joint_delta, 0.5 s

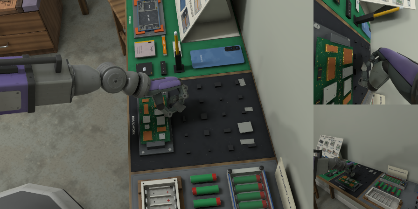R joints -3 69 64 -31 -19 -13, 717 -17 41, 33 -52 -79, 88 47 6, 3, tips 18 30 105, 18 63 105, 7 34 76, -8 29 69, -17 30 62. Torso joints 698. Base. Camera 553 -608 908, 10 58 -81, 95 -30 -10

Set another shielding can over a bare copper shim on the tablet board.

R465485463234337894497t500501498i501495498m500500499r500500498l501500500
